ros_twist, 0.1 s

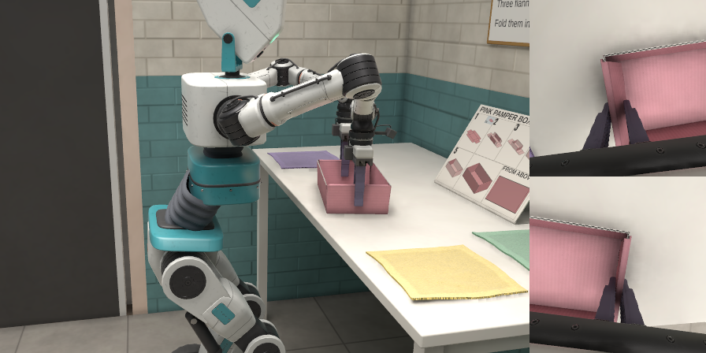R 403 -156 39, 0 -2 -100, -22 -97 2, 9. L 465 120 47, -2 -5 -100, -23 -97 5, 24. Base. Camera -202 -1582 536, 22 94 -27, 97 -22 1

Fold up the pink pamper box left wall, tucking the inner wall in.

right_twist: {linear: {x: 0.000, y: 0.000, z: 0.000}, angular: {x: 0.00, y: 0.00, z: 0.00}}
right_gripper: {position: 0.007}
left_twist: {linear: {x: 0.001, y: 0.020, z: -0.003}, angular: {x: 0.04, y: 0.02, z: 0.00}}
left_gripper: {position: 0.020}
cmd_vel: {linear: {x: 0.000, y: 0.000}, angular: {z: 0.00}}
